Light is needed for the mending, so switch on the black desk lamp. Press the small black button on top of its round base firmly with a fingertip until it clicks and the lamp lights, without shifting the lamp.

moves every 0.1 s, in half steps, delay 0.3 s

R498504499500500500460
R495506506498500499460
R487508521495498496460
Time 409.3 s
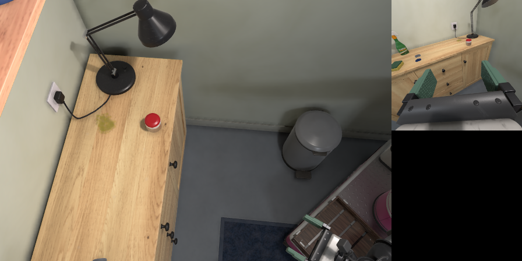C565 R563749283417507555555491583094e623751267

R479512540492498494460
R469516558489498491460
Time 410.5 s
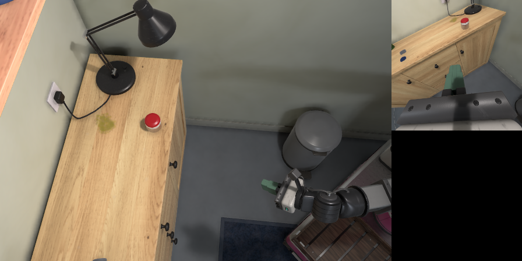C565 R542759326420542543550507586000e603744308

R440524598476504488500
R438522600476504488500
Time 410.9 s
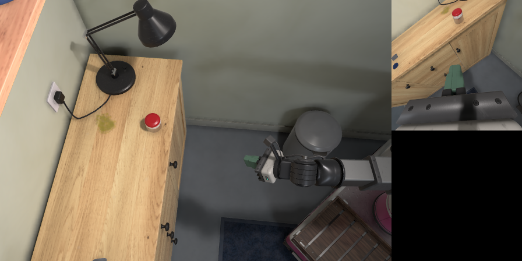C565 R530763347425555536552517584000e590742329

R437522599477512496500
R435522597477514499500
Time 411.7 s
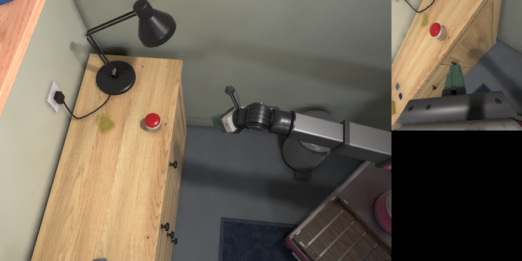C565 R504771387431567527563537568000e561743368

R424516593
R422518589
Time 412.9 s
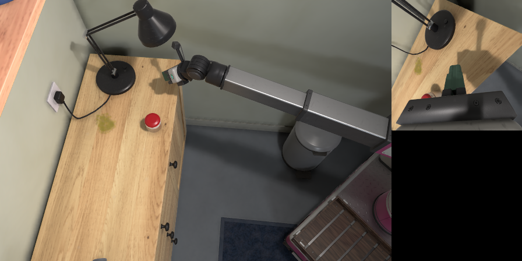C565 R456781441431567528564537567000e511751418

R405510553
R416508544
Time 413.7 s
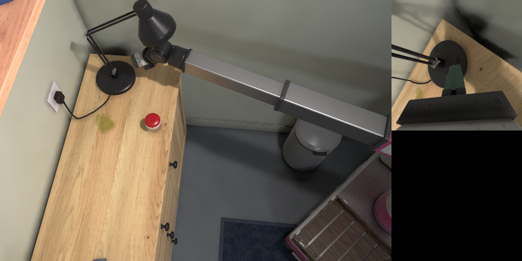C565 R425784460431567528564537567000e481754436

hold
hold
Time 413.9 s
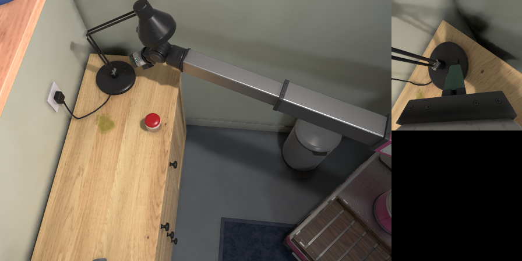C565 R425785460431567528564537567000e480754436

hold
R500502494
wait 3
R489502501
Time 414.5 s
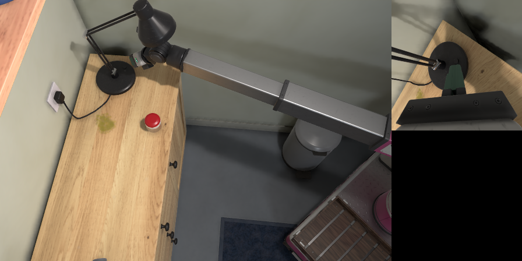C565 R425785459431567528564537567000e480754435

R476504503
R461508506
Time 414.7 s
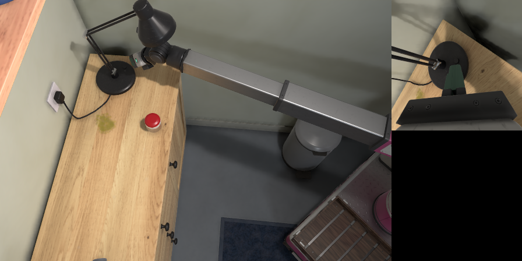C565 R425785459431567528564537567000e480754435

R455512506
R451518508
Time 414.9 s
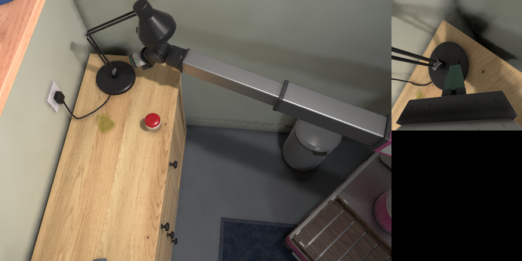C565 R423785460431567528564537567000e478754436

R455524506
R468526504503500500500
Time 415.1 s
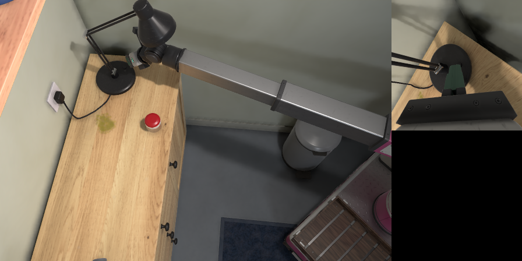C565 R419786461431567528564537567000e474755437

R483526501
R494522498
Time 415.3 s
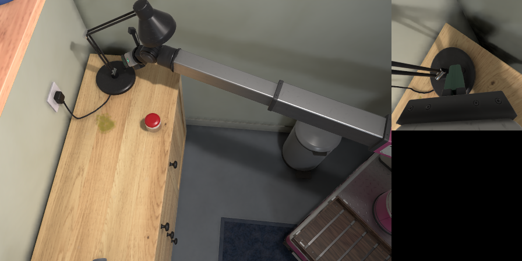C565 R414788462431567528564537567000e469757438

R498520499
R500516497
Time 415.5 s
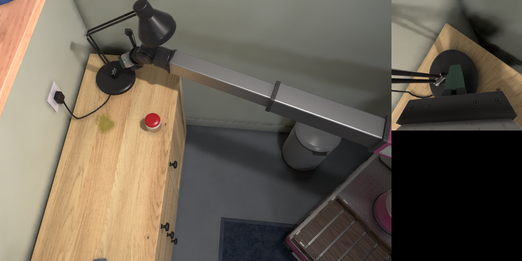C565 R412791462431567529564537568000e467760438

R500514497
R500512497
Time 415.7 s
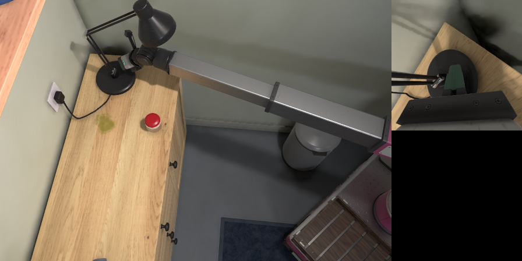C565 R412793462431567529564537568000e467761438

R500510497
R500510497
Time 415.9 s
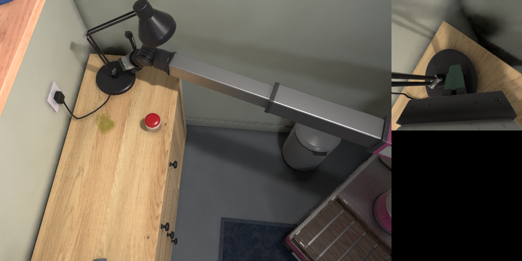C565 R412794462431567529564537568000e467763438

hold
hold
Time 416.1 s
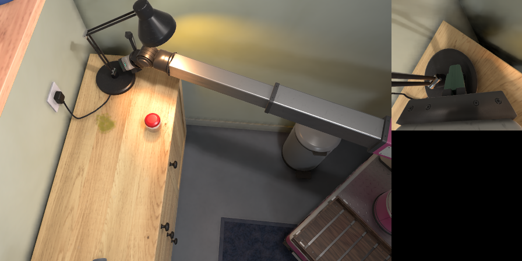C565 R412794462431567529564537568000e467763438

R500496497
R504480495
R516462490
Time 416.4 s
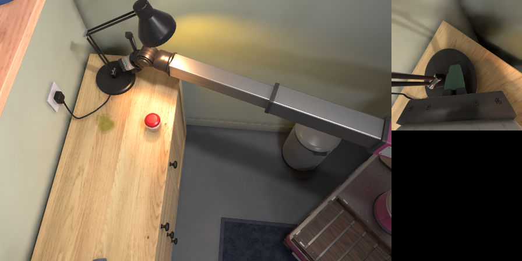C565 R412794462431566529564537568000e467763438

R533450483
R558452476
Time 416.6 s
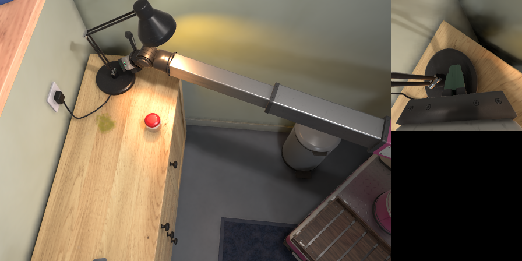C565 R412793462431567529564537568000e467762438

R578462467500500500540
R592476460500500500540
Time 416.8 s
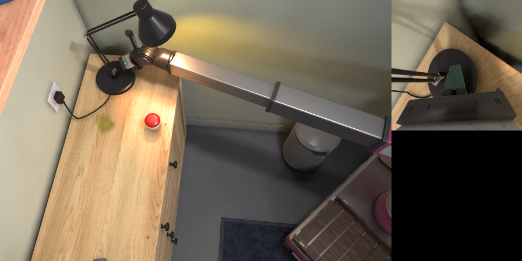C565 R415788461431567529564537568000e470757437

R593486458500500500540
R595492460500500500540
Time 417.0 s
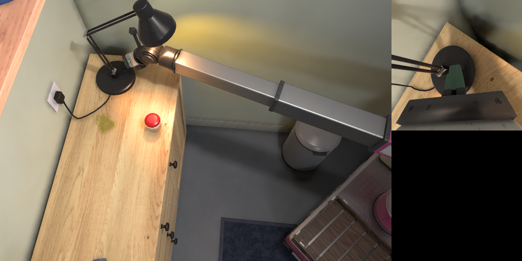C565 R422784458431567529564537568003e477753434

R592496460500500500540
R577498465500500500522
